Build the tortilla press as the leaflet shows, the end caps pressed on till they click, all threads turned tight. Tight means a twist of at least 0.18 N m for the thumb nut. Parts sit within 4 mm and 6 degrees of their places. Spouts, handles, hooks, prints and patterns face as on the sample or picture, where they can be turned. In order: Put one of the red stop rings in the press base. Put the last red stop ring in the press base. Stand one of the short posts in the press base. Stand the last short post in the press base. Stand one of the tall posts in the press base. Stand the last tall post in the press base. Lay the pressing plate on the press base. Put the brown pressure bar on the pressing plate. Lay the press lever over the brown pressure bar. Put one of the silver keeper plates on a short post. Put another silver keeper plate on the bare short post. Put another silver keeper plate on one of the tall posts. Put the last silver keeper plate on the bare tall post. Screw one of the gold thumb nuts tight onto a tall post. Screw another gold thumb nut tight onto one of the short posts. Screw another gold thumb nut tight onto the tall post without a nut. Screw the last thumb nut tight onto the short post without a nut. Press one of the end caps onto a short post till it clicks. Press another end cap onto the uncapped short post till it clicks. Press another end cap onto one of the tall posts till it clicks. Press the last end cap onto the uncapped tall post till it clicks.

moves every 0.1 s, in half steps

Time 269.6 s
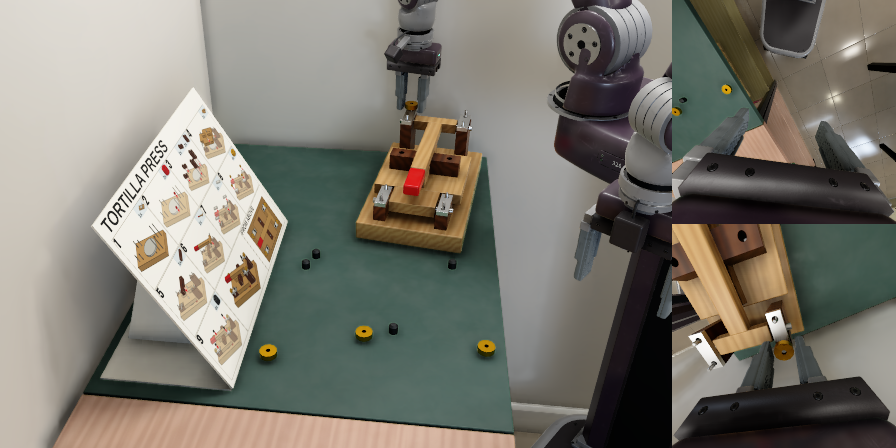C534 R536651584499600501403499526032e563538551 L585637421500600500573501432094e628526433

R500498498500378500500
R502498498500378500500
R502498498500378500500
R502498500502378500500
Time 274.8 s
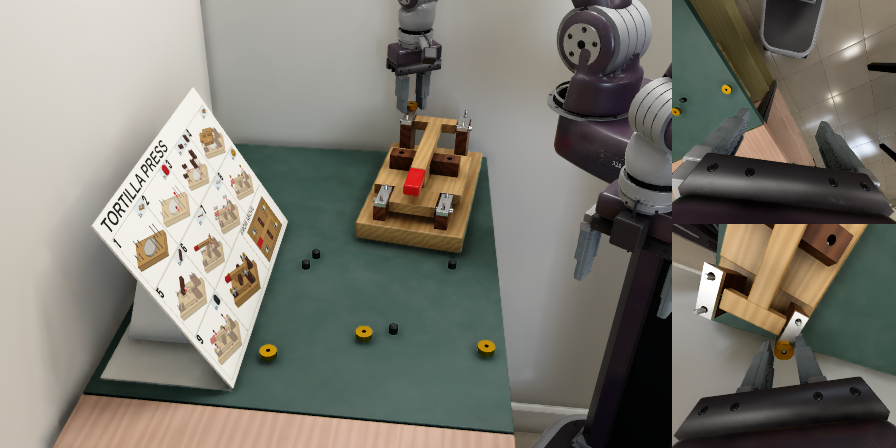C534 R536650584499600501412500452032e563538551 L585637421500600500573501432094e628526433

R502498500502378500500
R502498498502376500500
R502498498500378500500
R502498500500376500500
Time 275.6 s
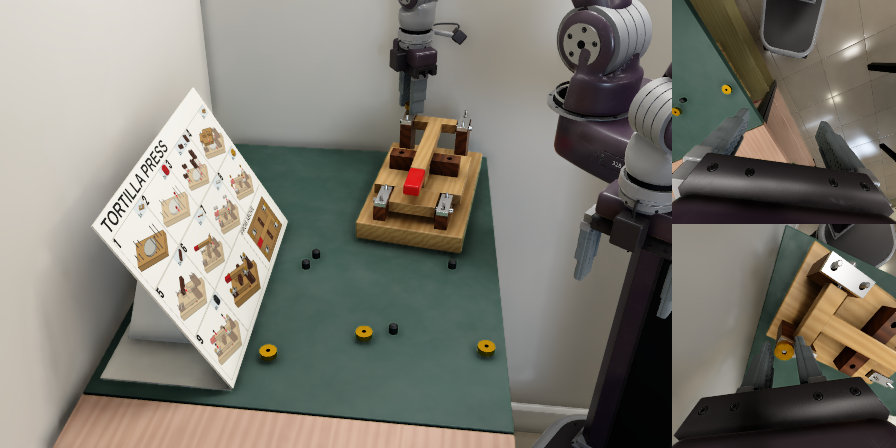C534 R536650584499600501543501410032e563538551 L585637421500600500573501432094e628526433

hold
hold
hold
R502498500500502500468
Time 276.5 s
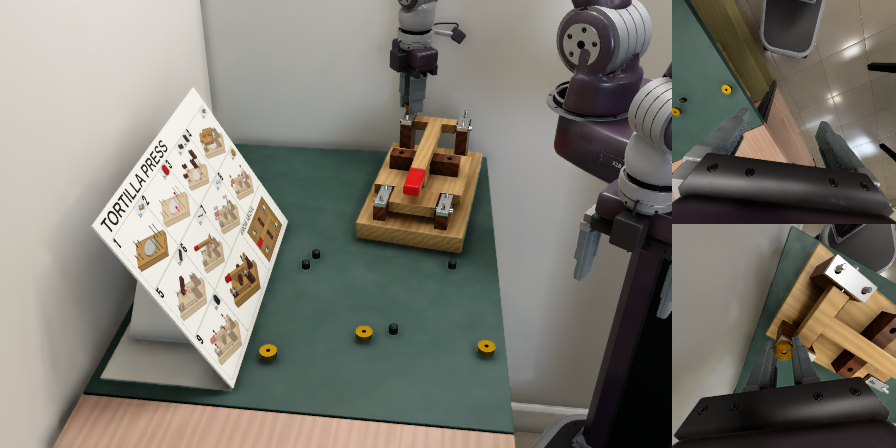C534 R536650584500600501543501410024e563538551 L585637421500600500573501432094e628526433

R502496500500568502500
R502496500498596500500
R502496500498614500500
R502498500500622500500
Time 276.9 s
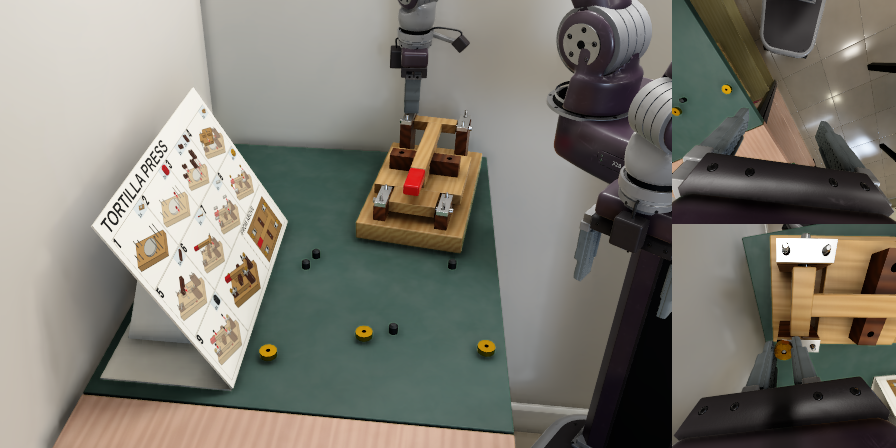C534 R536650584499600501482501402023e563538551 L585637421500600500573501432094e628526433

R502498500500624502500
R502498500498624502500
R502498500498622502500
R502498500498622502500
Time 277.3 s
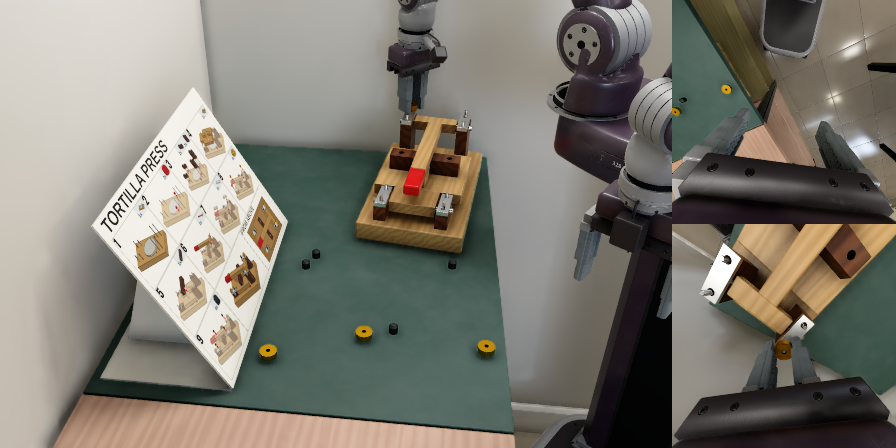C534 R536651584499600501412500452023e563538551 L585637421500600501573501432094e628526433

R502498500500622502500
R502498500500624502500
R502498500500624502500
R502498500500622502500
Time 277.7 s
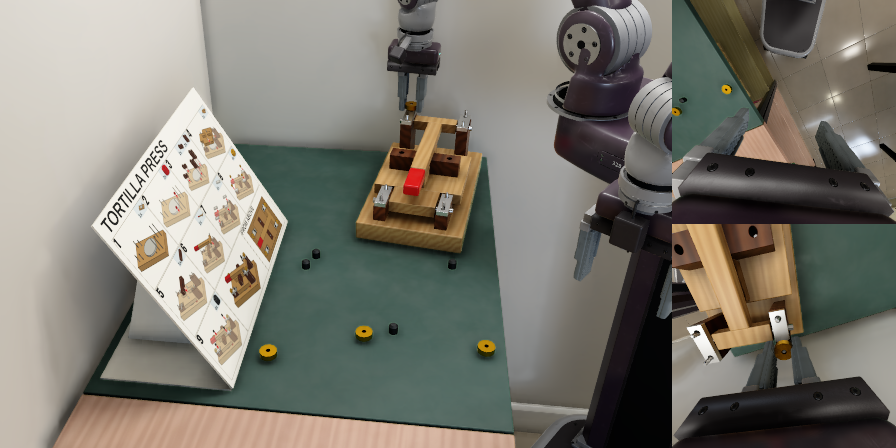C534 R536651584500600501407499537023e563538551 L585637421500600500573501432094e628526433

R502498500500622502500
R502498500500622502500
R502498500500624502500
R502498500500624500500
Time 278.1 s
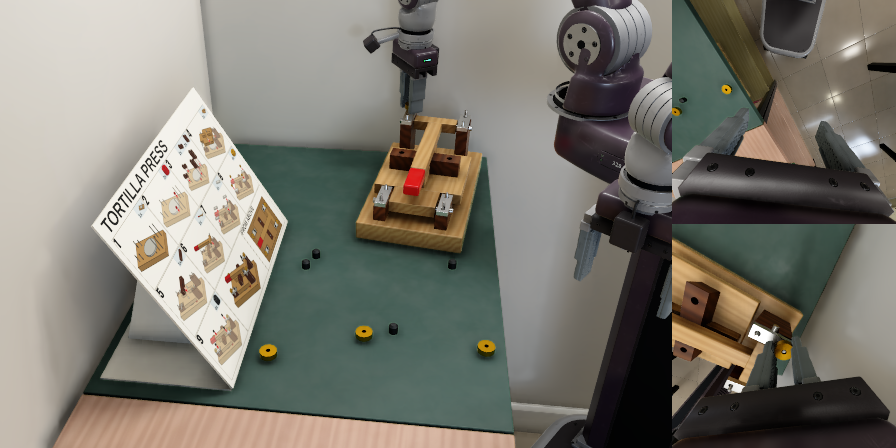C534 R536651584499600501470499595023e563538551 L585637421500600500573501432094e628526433

R502498500500608500500
R502498500500584500500
R502498500500556500510
R502498500500526502509
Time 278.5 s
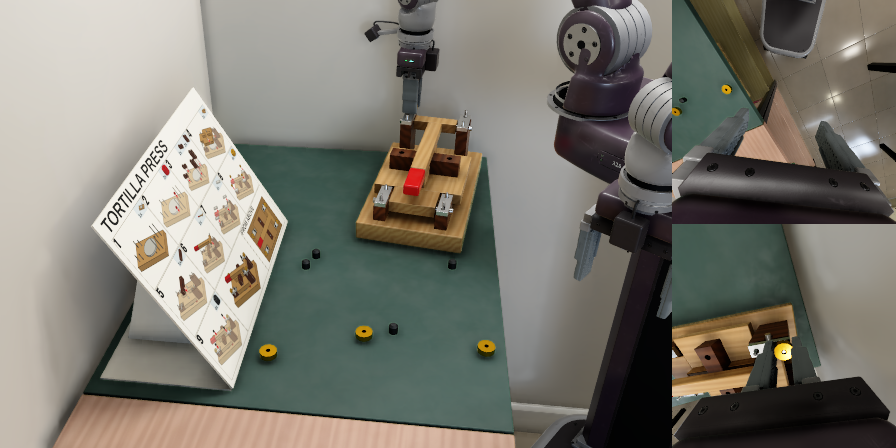C534 R536651584500600501531499595032e563538551 L585637421500600500573501432094e628526433

hold
R502498500500500500500
R502498500500486500500
R500498498500462500500
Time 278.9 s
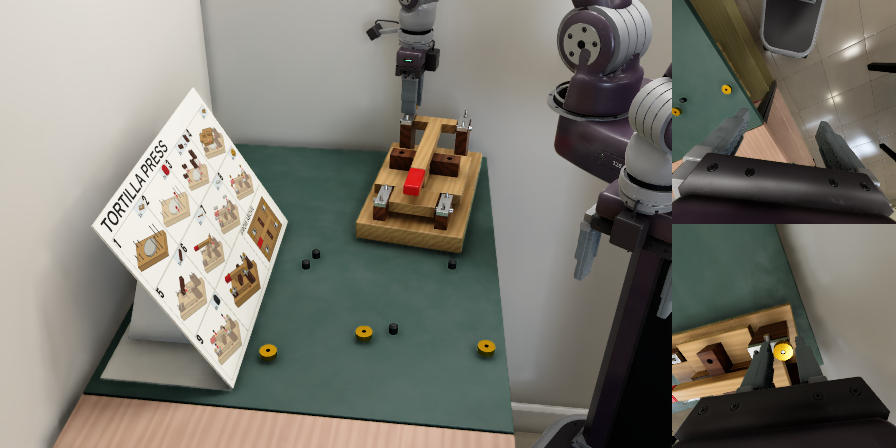C534 R536651584499600501531499595032e563538551 L585637421500600500573501432094e628526433

R502498498500432500500
R502498500500404500500
R502498500502384500500
R502498498502378500500
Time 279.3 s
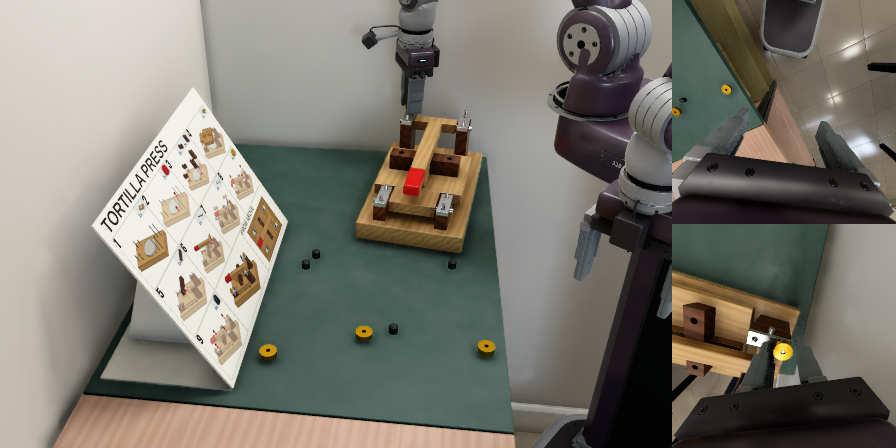C534 R536651584499600501469499595032e563538551 L585637421500600500573501432094e628526433

R502498498500378500500
R502498498500378500500
R502498500500378500500
R502498500502376500500
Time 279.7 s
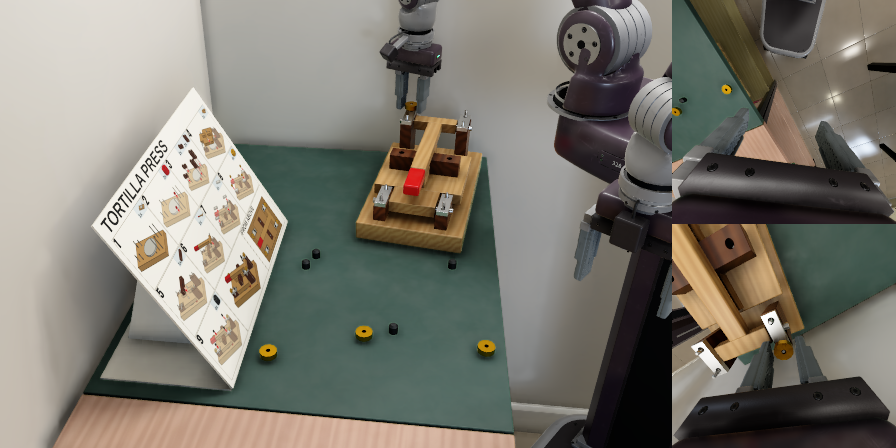C534 R536651584499600501407499537032e563538551 L585637421500600500573501432094e628526433

R502498500502378500500
R502498498500378500500
R502498498500378498500
R502498500502378500500
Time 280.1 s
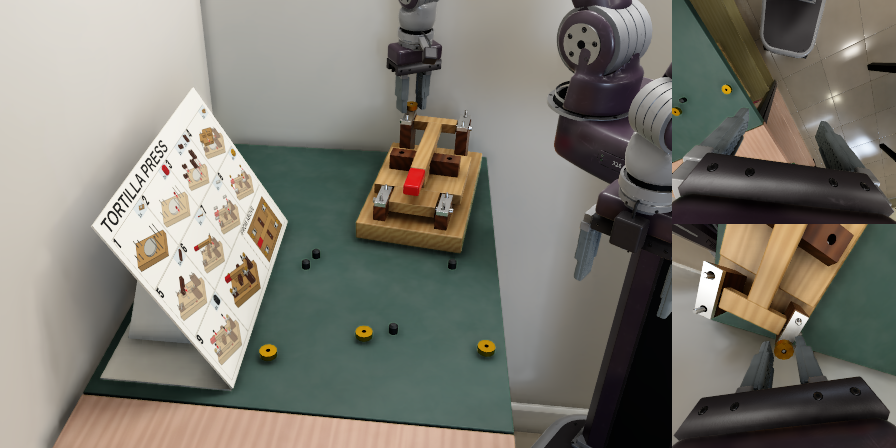C534 R536650584499600501413500452032e563538551 L585637421500600500573501432094e628526433

R502498500502378500500
R502498498500378500500
R502498498500378500500
R502498500502376500500
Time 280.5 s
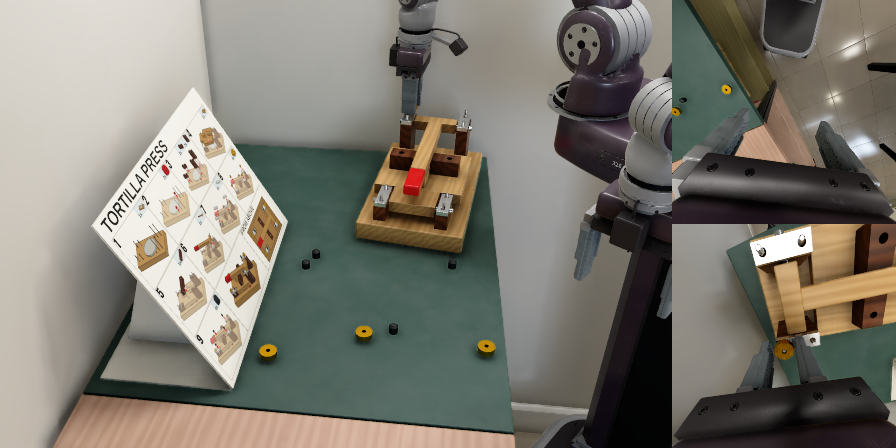C534 R536650584499600501482500402032e563538551 L585637421500600500573501432094e628526433

R502498500502392500500
R502498498500414500500
R502498498500444500500
hold
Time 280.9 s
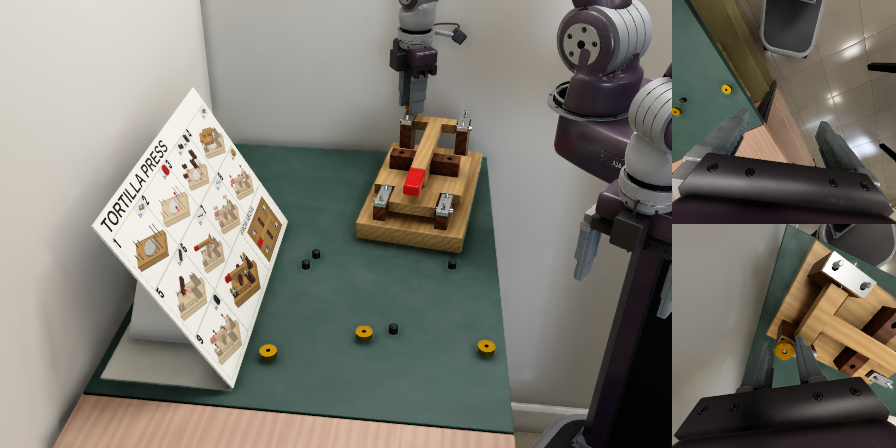C534 R536650584499600501543501410032e563538551 L585637421500600500573501432094e628526433

R502498500500494500500
hold
hold
hold
R502498498502500500468
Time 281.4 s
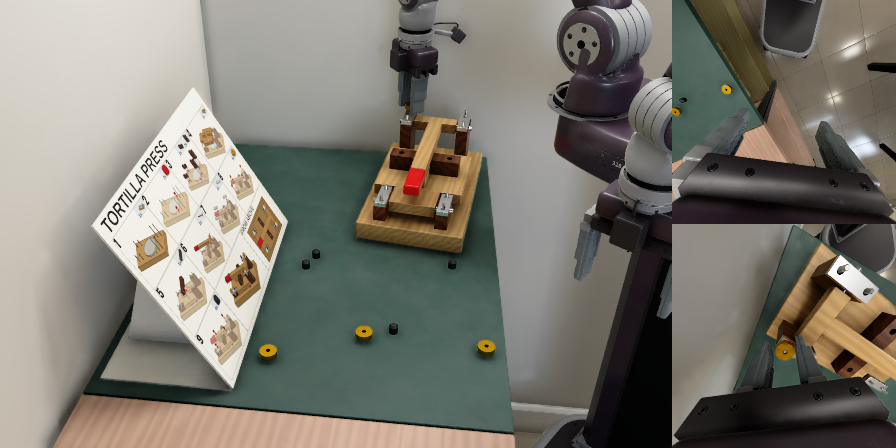C534 R536650584499600501546501411032e563538551 L585637421500600500573501432094e628526433

hold
R502498498
hold
R502498498500514500500
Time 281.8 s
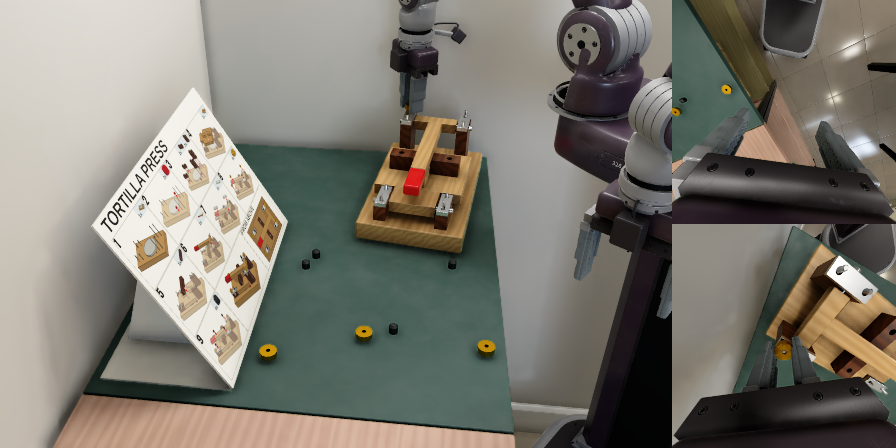C534 R536650584499600501546501411023e563538551 L585637421500600500573501432094e628526433

R502498498500538500500
R502498498500568500500
R502498498500596500500
R502498498498614500500
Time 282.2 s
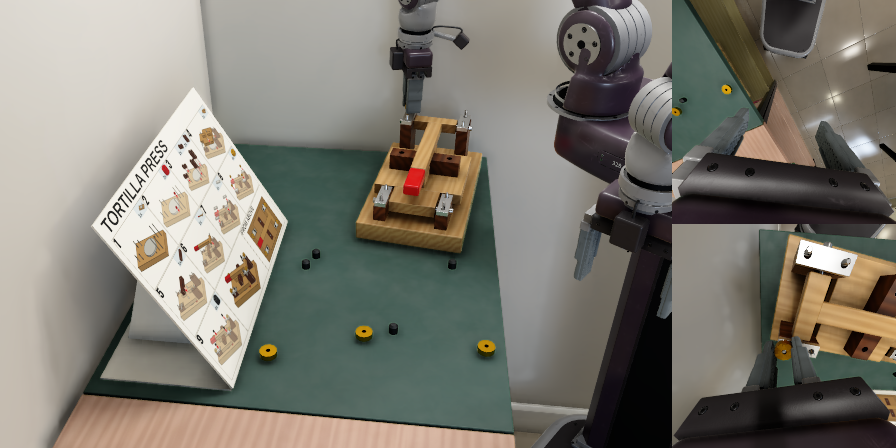C534 R536650584499600501503501400023e563538551 L585637421500600500573501432094e628526433

R502498500498622500500
R502498500498622502500
R502498500500624502500
R502498500500622502500
